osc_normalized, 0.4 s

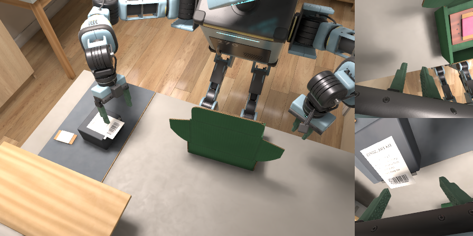R 622 -299 129, 24 22 -95, -95 24 -19, 100. L 507 294 164, -1 -1 -100, -45 -89 1, 28. Base. Camera 1071 152 941, -51 -25 -83, -38 92 -5

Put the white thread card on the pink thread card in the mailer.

[0.245, -0.454, 0.003, 0.171, 0.007, -0.756, -0.80, 0.000, 0.000, 0.000, 0.000, 0.000, 0.000, 0.50, 0.000, 0.000, 0.000]
